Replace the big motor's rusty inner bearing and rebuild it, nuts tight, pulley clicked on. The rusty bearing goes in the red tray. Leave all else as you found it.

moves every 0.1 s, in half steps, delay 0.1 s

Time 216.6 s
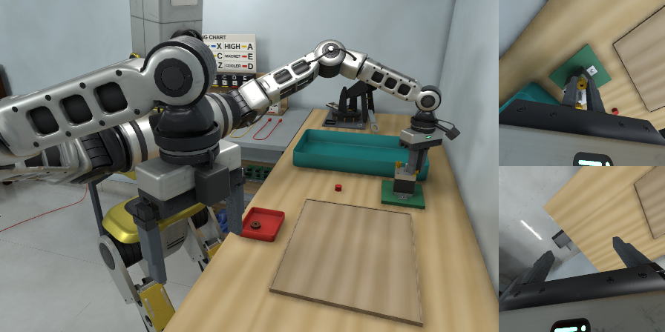C525 R482571339500600500568500573110e414539348 L617619489500600500404500471018e555541517

L500500500500616500500
L500500500500618500500e503512510
L500500500500620500500
L500500500500620500500
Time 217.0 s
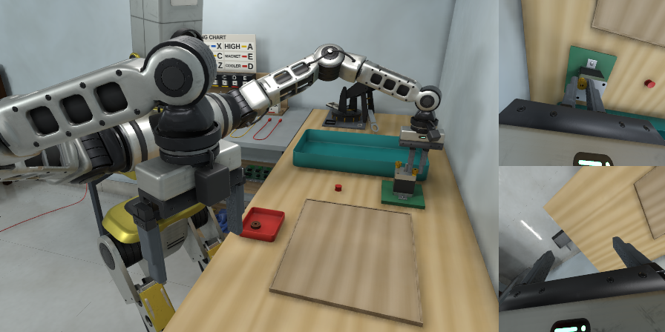C525 R482571339500600500568500573110e414539348 L617619489500600500410500544018e555543519

L500500500500620500500
L500500500500620500500
L500500500500620500500
L500500500500620500500
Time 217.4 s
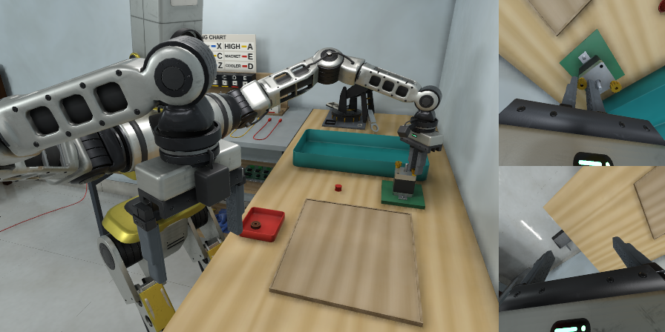C525 R482571339500600500568500573110e414539348 L617619489500600500478500598018e555547522

L500500500500620500500
L500500500500620500500
L501500498500620500500
L501500498500620500500
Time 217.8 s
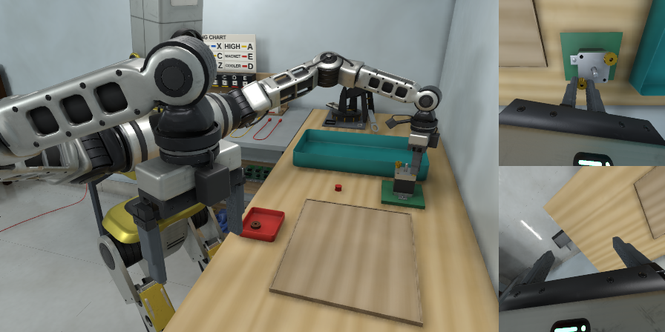C525 R482571339500600500568500573110e414539348 L617619489500600500563500578018e555549524

L500500500500620500500
L500500500500620500500
L501500498500620500500
L501500498500620500500
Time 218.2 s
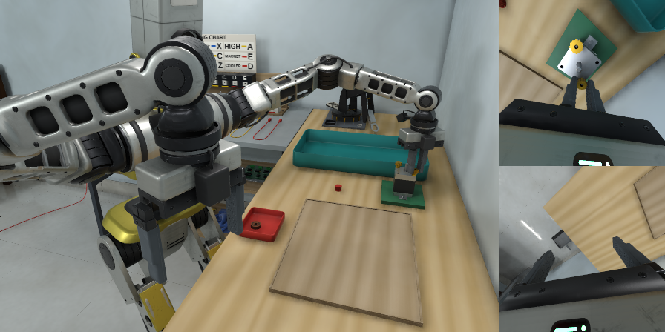C525 R482571339500600500568500573110e414539348 L617619489500600500599500488018e556552525

L500500500500620500500
L500500500500620500500
L500500500500620500500
L500500500500612500500
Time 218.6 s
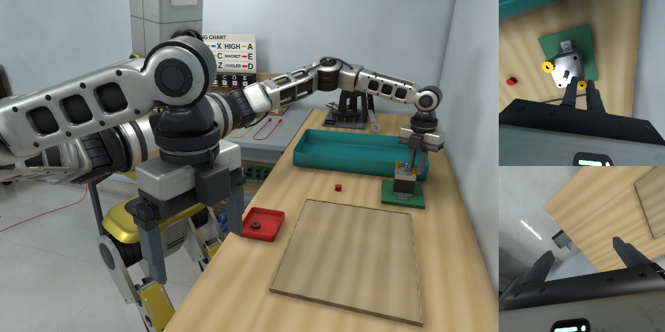C525 R482571339500600500568500573110e414539348 L617619489500600500552500415018e556553525

L498500499500570500500
L500500500500526500500
hold
hold
